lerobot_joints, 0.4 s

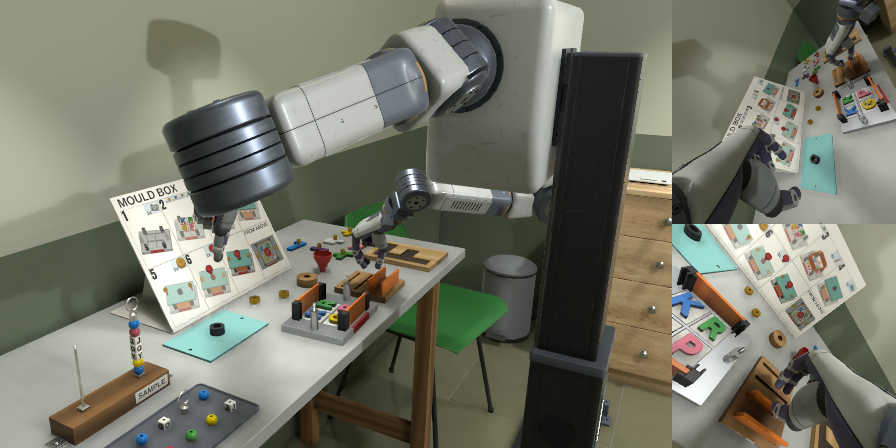R joints -14 29 -33 128 -18 -78 38, 357 -197 79, 1 -23 -97, 100 3 0, 16, tips 15 31 125, 24 62 125, 6 62 125, -10 41 66, -22 39 59. L joints 45 76 -66 126 68 -36 -11, 444 224 232, 20 -1 -98, -51 85 -11, 27, tips 16 -18 124, 15 -76 126, 6 -43 74, -9 -40 66, -21 -39 60. Torso joints 859. Base. Camera -198 970 574, 46 -83 -30, -87 -49 1
{"right_j1.pos": -13.9, "right_j2.pos": 29.2, "right_j3.pos": -32.8, "right_j4.pos": 127.6, "right_j5.pos": -17.6, "right_j6.pos": -78.0, "right_j7.pos": 37.7, "right_grip.pos": 17, "right_thumb_x.pos": 14.9, "right_thumb_y.pos": 31.1, "right_thumb_z.pos": 124.6, "right_index_x.pos": 23.6, "right_index_y.pos": 61.9, "right_index_z.pos": 124.9, "right_middle_x.pos": 6.0, "right_middle_y.pos": 62.0, "right_middle_z.pos": 125.1, "right_ring_x.pos": -10.1, "right_ring_y.pos": 40.7, "right_ring_z.pos": 65.5, "right_little_x.pos": -21.6, "right_little_y.pos": 38.8, "right_little_z.pos": 59.5, "left_j1.pos": 45.3, "left_j2.pos": 75.8, "left_j3.pos": -65.7, "left_j4.pos": 126.2, "left_j5.pos": 68.3, "left_j6.pos": -36.5, "left_j7.pos": -10.9, "left_grip.pos": 28, "left_thumb_x.pos": 15.5, "left_thumb_y.pos": -17.7, "left_thumb_z.pos": 124.0, "left_index_x.pos": 15.4, "left_index_y.pos": -76.3, "left_index_z.pos": 125.5, "left_middle_x.pos": 6.2, "left_middle_y.pos": -43.3, "left_middle_z.pos": 73.9, "left_ring_x.pos": -9.4, "left_ring_y.pos": -40.3, "left_ring_z.pos": 65.6, "left_little_x.pos": -21.4, "left_little_y.pos": -39.0, "left_little_z.pos": 59.6, "t1.pos": 858.6, "forward.pos": 0.0, "left.pos": 0.0, "turn_left.pos": 0.0}

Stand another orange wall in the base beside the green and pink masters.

{"right_j1.pos": -14.7, "right_j2.pos": 29.5, "right_j3.pos": -32.9, "right_j4.pos": 125.9, "right_j5.pos": -19.2, "right_j6.pos": -76.9, "right_j7.pos": 38.3, "right_grip.pos": 17, "right_thumb_x.pos": 14.8, "right_thumb_y.pos": 31.2, "right_thumb_z.pos": 124.8, "right_index_x.pos": 23.6, "right_index_y.pos": 62.0, "right_index_z.pos": 124.9, "right_middle_x.pos": 5.9, "right_middle_y.pos": 62.0, "right_middle_z.pos": 125.2, "right_ring_x.pos": -10.2, "right_ring_y.pos": 40.6, "right_ring_z.pos": 65.0, "right_little_x.pos": -21.0, "right_little_y.pos": 38.9, "right_little_z.pos": 59.1, "left_j1.pos": 45.3, "left_j2.pos": 75.8, "left_j3.pos": -65.7, "left_j4.pos": 126.2, "left_j5.pos": 68.2, "left_j6.pos": -36.6, "left_j7.pos": -10.8, "left_grip.pos": 28, "left_thumb_x.pos": 15.6, "left_thumb_y.pos": -18.2, "left_thumb_z.pos": 124.0, "left_index_x.pos": 15.5, "left_index_y.pos": -76.4, "left_index_z.pos": 125.5, "left_middle_x.pos": 6.2, "left_middle_y.pos": -43.3, "left_middle_z.pos": 74.1, "left_ring_x.pos": -9.5, "left_ring_y.pos": -40.4, "left_ring_z.pos": 65.5, "left_little_x.pos": -21.0, "left_little_y.pos": -39.1, "left_little_z.pos": 59.1, "t1.pos": 858.6, "forward.pos": 0.0, "left.pos": -0.1, "turn_left.pos": 0.0}
